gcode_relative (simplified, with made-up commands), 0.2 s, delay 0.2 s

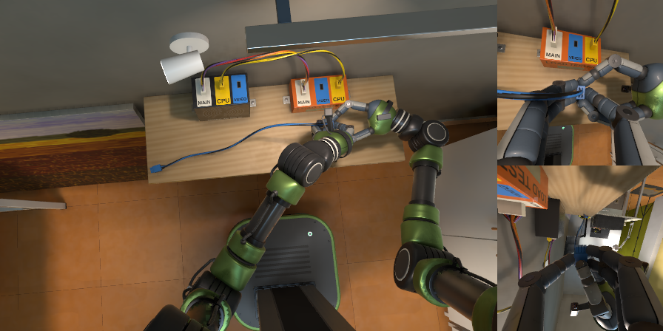R 470 -118 977, -3 98 -18, -98 -7 -20, 14, tips 0 -15 144, 12 16 146, -12 15 146. L 464 -105 987, 53 -20 -82, -6 -98 20, 8, tips 0 13 145, 12 -11 147, -12 -11 147. Base. Camera 253 127 1952, 13 -1 -99, -9 -100 0

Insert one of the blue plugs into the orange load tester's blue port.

T1 G91 G1 X-0.3 Y-1.8 Z-0.8 A0.0 B0.0 C0.0 S17.5
T1 M100 (thumb) 0.0 -6.4 1.2
T1 M100 (index) 0.0 6.3 1.1
T1 M100 (middle) 0.0 6.5 1.3
T2 G91 G1 X0.0 Y0.0 Z0.0 A0.0 B0.0 C0.0 S0.0
